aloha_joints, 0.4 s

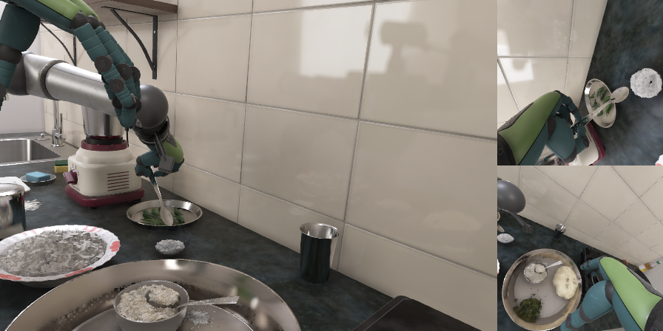R joints 101 51 -68 115 76 -97 59, 507 -199 328, 0 0 -100, 100 0 0, 96, tips 15 -12 123, 21 106 124, 4 106 125, -13 107 122, -28 104 102. L joints 93 16 -100 67 53 -108 52, 642 210 147, -37 60 -71, -91 -40 13, 2, tips 18 -33 107, 19 -58 108, 6 -44 68, -9 -41 61, -21 -40 55. Camera 539 -602 374, 37 90 -23, 93 -36 7
[1.631, 0.279, -1.743, 1.172, 0.927, -1.892, 0.903, 0.02, 0.018, -0.033, 0.107, 0.019, -0.058, 0.108, 0.006, -0.044, 0.068, -0.009, -0.041, 0.061, -0.021, -0.040, 0.055, 1.766, 0.896, -1.195, 2.000, 1.325, -1.697, 1.038, 1.00, 0.015, -0.012, 0.123, 0.021, 0.106, 0.124, 0.004, 0.106, 0.125, -0.013, 0.107, 0.122, -0.028, 0.104, 0.102]

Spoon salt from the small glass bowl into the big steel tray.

[1.587, 0.259, -1.762, 1.144, 0.898, -1.875, 0.914, 0.00, 0.018, -0.037, 0.105, 0.019, -0.053, 0.106, 0.006, -0.044, 0.068, -0.010, -0.041, 0.061, -0.021, -0.040, 0.055, 1.766, 0.896, -1.195, 2.001, 1.325, -1.698, 1.038, 1.00, 0.015, -0.012, 0.123, 0.021, 0.106, 0.124, 0.004, 0.106, 0.125, -0.013, 0.107, 0.122, -0.028, 0.104, 0.102]
